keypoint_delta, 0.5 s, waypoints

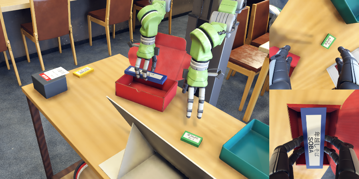R 69 558 963, 0 100 0, 44 0 90, 51, tips 19 -33 146, 18 34 146, -18 33 146, -18 -33 146. L 231 547 744, 0 100 1, -6 1 -100, 126, tips 19 74 146, 18 -74 147, -18 -74 147, -18 74 147. Base. Camera 672, 2 56 83, 100 -4 0

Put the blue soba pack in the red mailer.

R510499495506501513496501485t500511497i500483496m500483496r500517496 L500499498499499500499500500t500500500i500501500m500500500r500500500 B500500500
